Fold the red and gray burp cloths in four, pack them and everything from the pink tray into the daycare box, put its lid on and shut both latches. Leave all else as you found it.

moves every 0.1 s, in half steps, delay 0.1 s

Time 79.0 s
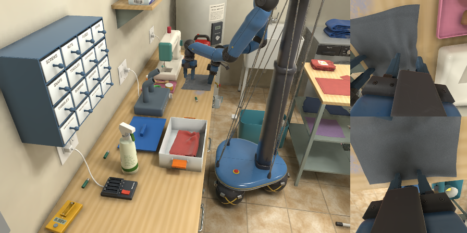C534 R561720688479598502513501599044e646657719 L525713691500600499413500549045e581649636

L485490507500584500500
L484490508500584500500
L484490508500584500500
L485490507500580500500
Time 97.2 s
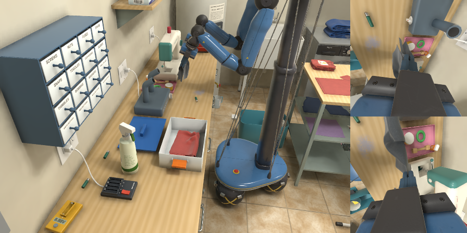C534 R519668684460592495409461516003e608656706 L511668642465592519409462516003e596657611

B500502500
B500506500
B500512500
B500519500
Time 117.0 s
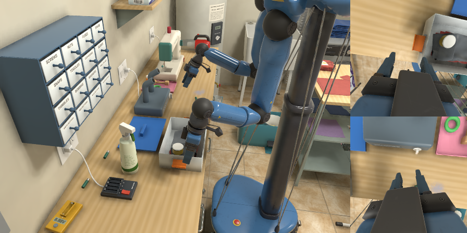C534 R514690619460592499490496599038e613659603 L513686458480598504518499598070e588659494

R509506633505528502500
R504506633503528503500
R486508628503526503500
R463512621504524500500
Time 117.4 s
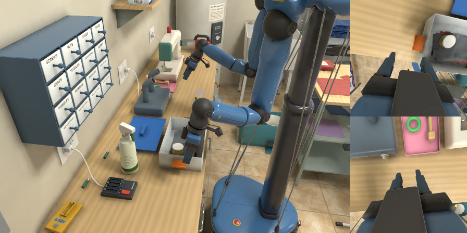C534 R516691651459591511513494599038e607659605 L513686458480598504518499598070e588659494

R433518602504516500500
R407520580
R392522561
R389522547
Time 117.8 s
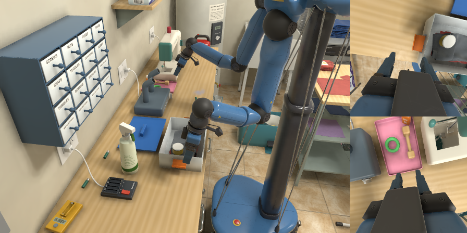C534 R502694670460590516521493597038e591656617 L513686458480598504518499598070e588659494

R408516534
R434510524
R468504512
R493500503
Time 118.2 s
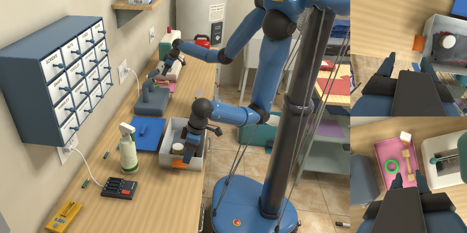C534 R482699678460590516522492597038e573648627 L513686458480598504518499598070e588659494

hold
hold
R493524499507506501496
R487548500513514500500
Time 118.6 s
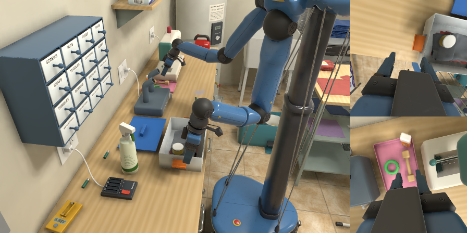C534 R481699679460590517522491597038e573647627 L513686458480598504518499598070e588659494

R483560501515518500500
R483560506516516501500
R484550508512510501500
R488536508
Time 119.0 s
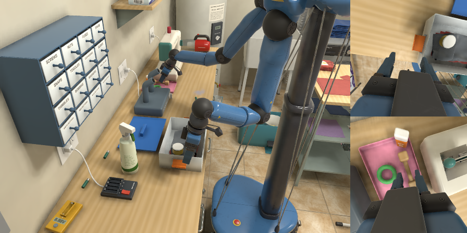C534 R478711679462587530533482593034e570646625 L513686458480598504518499598070e588659494

R493524508
R494514507
R497506503
hold
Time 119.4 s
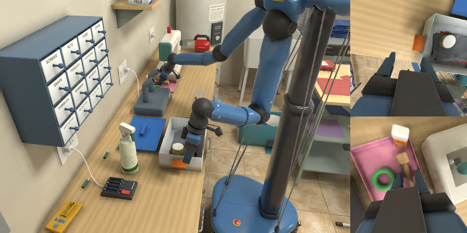C534 R475717681463587533534480592034e565643627 L513686458480598504518499598070e588659494

hold
R500500500500500500466
hold
hold
R500500500
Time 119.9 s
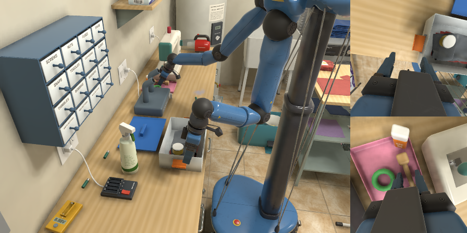C534 R475717681463587533534480592028e565643627 L513686458480598504518499598070e588659494

hold
hold
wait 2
R502476490
R506450480
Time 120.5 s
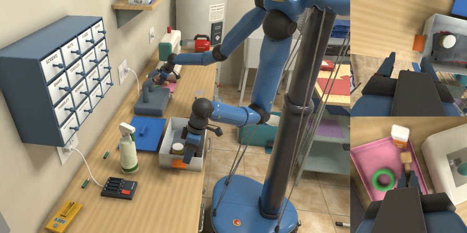C534 R475717681462587533534480592012e565643627 L513686458480598504518499598070e588659494

R519428469
R540418462
R570434461
R596458464499500498500
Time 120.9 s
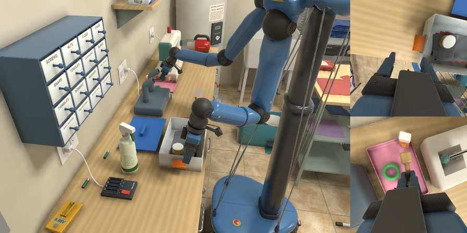C534 R480703675462587533534480592012e574649621 L513686458480598504518499598070e588659494

R608474467
R609480465
R601484447499496498500
R585486426499490498500
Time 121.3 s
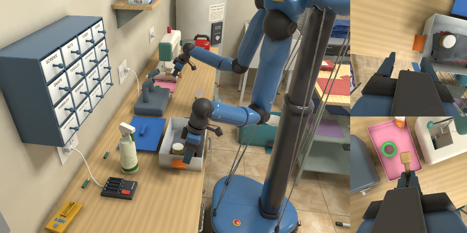C534 R502696667463587532534480592012e594657612 L513686458480598504518499598070e588659494

R557490403496476500500
R531494386493464499500
R509496377490460498500
R493500375490462498500
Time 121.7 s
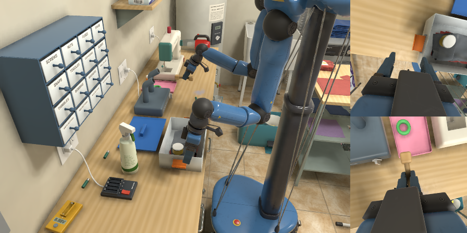C534 R516693646459588524518483597012e612659603 L513686458480598504518499598070e588659494

R488500375490462498500
R490500374490462498500
R490500374490462498500
R492498374490462498500
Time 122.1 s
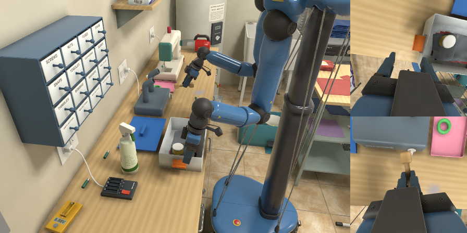C534 R514693619456590506490489599012e617659602 L513686458480598504518499598070e588659494

R492498374490462498500
R492498374491462500500
R494500373491462500500
R497500374490462498500
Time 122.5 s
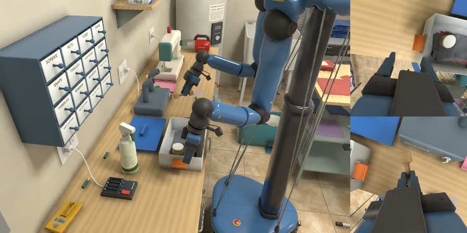C534 R512692591458590488463495593012e615659604 L513686458480598504518499598070e588659494

R501498374492460497500
R504498375493460499500
R508500375496458500500
R511500376498456501500
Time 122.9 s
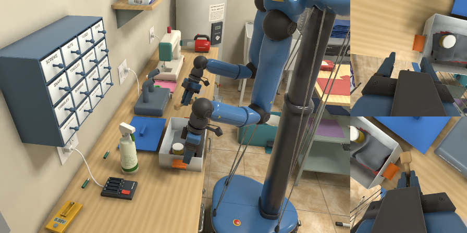C534 R513692564465589472437500578012e607659602 L513686458480598504518499598070e588659494

R513500377498456501500
R516502378499458498500
R516502378500458500500
R518500377498456501500
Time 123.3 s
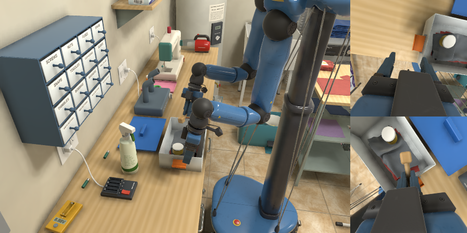C534 R515693537476589462416500554012e598658596 L513686458480598504518499598070e588659494

R517506380497456499500
R516516382499456498500
R509548405500470500500
R500580434
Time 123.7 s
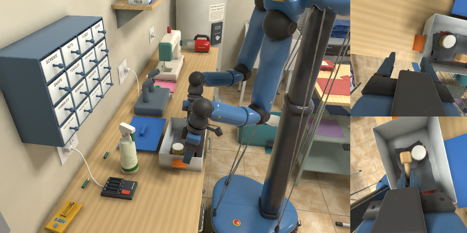C534 R519695511490589456403501523012e587654585 L513686458480598504518499598070e588659494

R498578463
R500556485
R499532498
R498518501498500501516
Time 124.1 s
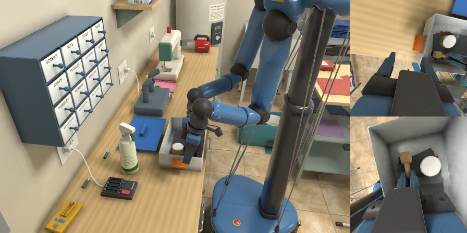C534 R519710501492589456402501519012e584652580 L513686458480598504518499598070e588659494

R500510500
hold
hold
hold
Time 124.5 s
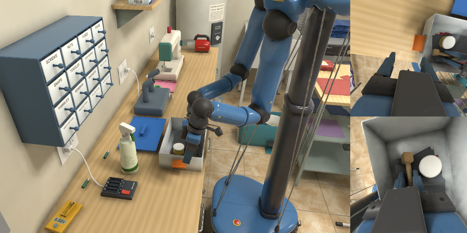C534 R519713501492589455402501519028e584651580 L513686458480598504518499598070e588659494

hold
hold
R500466504
R500430509
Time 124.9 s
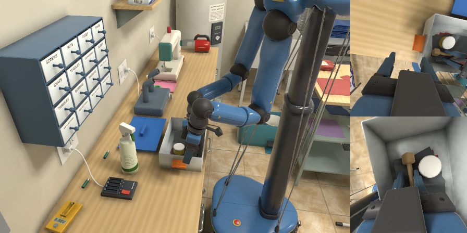C534 R519713501492589455402501519028e584652580 L513686458480598504518499598070e588659494

R499408522500504500500
R498402543502510499527
R492428579504530498500
R486464612505548497500
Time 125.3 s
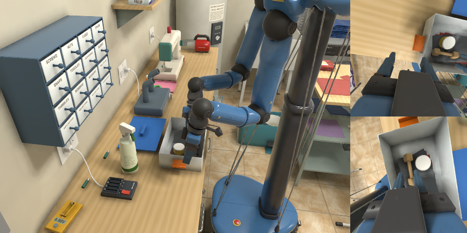C534 R519694506490589456402500522028e586653583 L513686458480598505518499598070e588659494

R483486629505554496500
R481492635503556497500
R483496634505556497500
R484498633507556497500
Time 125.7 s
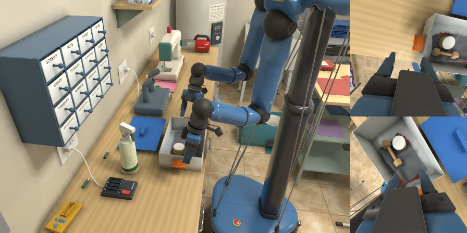C534 R515689533477591464418502558055e595657594 L513686458480598504518499598070e588659494

R484498633505556497500
R488498636505556497500
R493498638504552498500
R498500638503550501500
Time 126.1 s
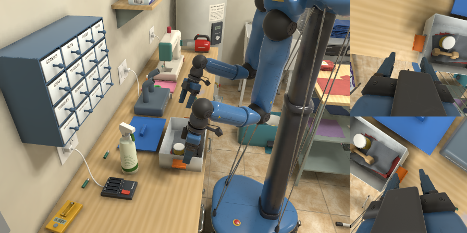C534 R513688559468592478445501583055e603659601 L513686458480598505518499598070e588659494

R501502636503548501500
R503502635503546501500
R506502636503544503500
R509504635503544503500
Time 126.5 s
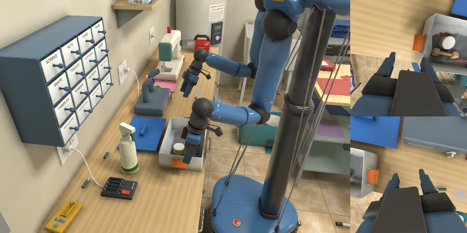C534 R512688592462592493483500598055e610659603 L513686458480598504518499598070e588659494

R509504635502546504500
R510504636501546502500
R510504636501546502500
R510504636503546503500
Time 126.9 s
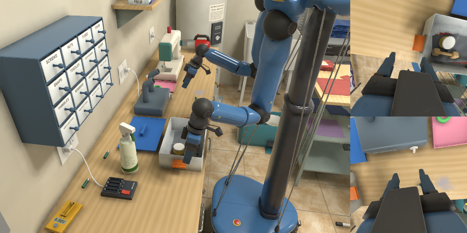C534 R515689622460592506516500599055e613659603 L513686458480598505518499598070e588659494

R508502635503546503500
R501500634501546502500
R475494626501542502500
R445488614503534501500
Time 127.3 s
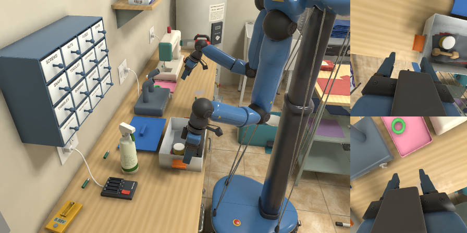C534 R516690647463591518544500590055e606659606 L513686458480598504518499598070e588659494

R415480588503520501500
R393476563
R382472546
R378470537
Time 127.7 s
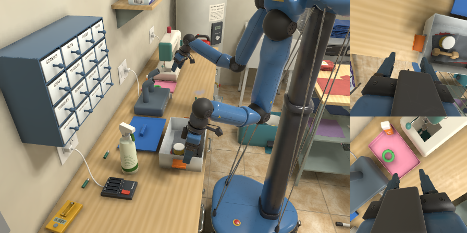C534 R502687670466591526562500579055e585654618 L513686458480598504518499598070e588659494

R376468533
R382468531
R404474525
R431482519
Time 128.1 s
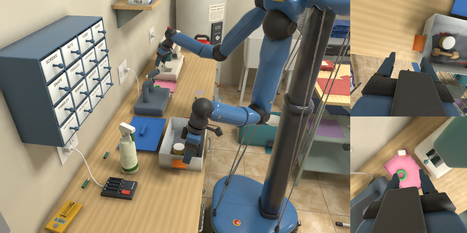C534 R472680679467591526562500579055e562641628 L513686458480598504518499598070e588659494

R465488510
R488494503
hold
hold
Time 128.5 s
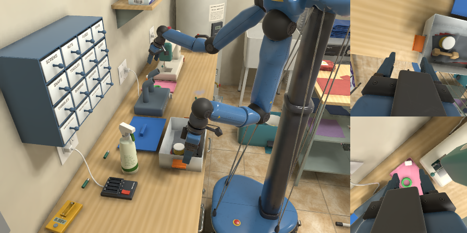C534 R463678681467591526562500579055e554633631 L513686458480598504518499598070e588659494

L500500500
R500510500e500510500 L500510500e500510500
R500526500e500526500 L500526500e500526500
R500540500e500538500 L500540500e500538500
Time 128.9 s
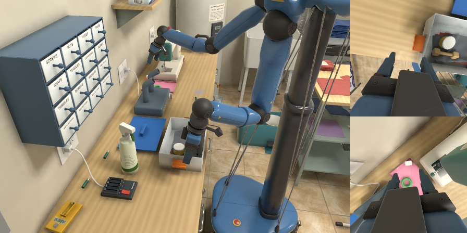C534 R463679681466590527562500579055e554634631 L513687458480598504518499598070e588659494

R500548500e500540500 L500548500e503542501
R500548500e500540500 L500548500e503540501
R500542500e500540500 L502542499e501540502
R502538499e500540500 L502538499e500540500
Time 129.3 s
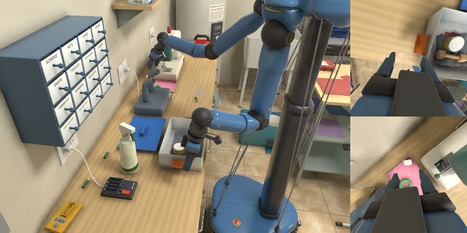C534 R463689681466590526562500579055e554643631 L513697458480598504518499598070e589668494

R502530499e498538501 L500530500e497540499
R500514500e498528501 L500514500e495530498
L500502500
R500498500
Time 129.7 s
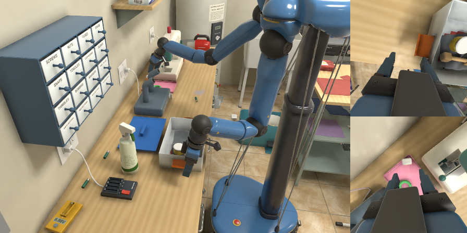C534 R463695681466590526562500579055e554651631 L513704458480598504518499598070e588676494

hold
hold
R492520506
R480542514499502498500
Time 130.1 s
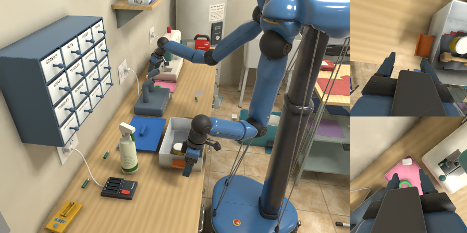C534 R463695681466590527562500579055e554651631 L513704458480598504518499598070e588676494

R472556520
R469562523
R477552517
R487534510
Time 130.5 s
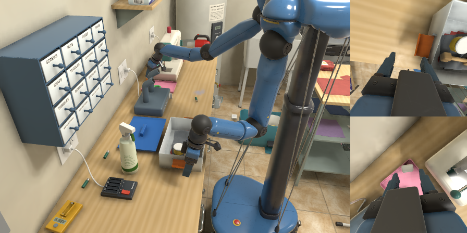C534 R457707685468591526562500578055e547643635 L513704458480598504518499598070e588676494

R493520508
R495512504
hold
hold
